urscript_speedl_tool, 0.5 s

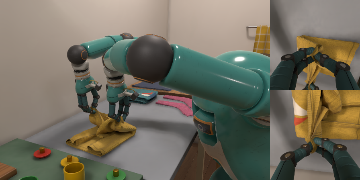R -177 323 899, 14 97 20, -53 24 -81, 0, tips 0 -9 146, 12 4 146, -12 5 146. L -59 322 808, 4 95 30, -54 27 -80, 0, tips 0 7 144, 12 -8 146, -12 -6 147. Base. Camera 425, 0 26 97, 100 1 0

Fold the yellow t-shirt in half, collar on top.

speedl(in_tool([-0.003, 0.100, 0.051, 0.12, 0.00, 0.01]), a=5) # right
rq_move(255) # right
set_thumb([0.000, 0.000, 0.000]) # right
set_index([0.000, 0.000, 0.000]) # right
set_middle([0.000, 0.000, 0.000]) # right
speedl(in_tool([0.008, 0.103, 0.050, 0.12, 0.01, -0.01]), a=5) # left
rq_move(255) # left
set_thumb([0.000, 0.000, 0.000]) # left
set_index([0.000, 0.000, 0.000]) # left
set_middle([0.000, 0.000, 0.000]) # left
set_base([0.000, 0.000, 0.000])
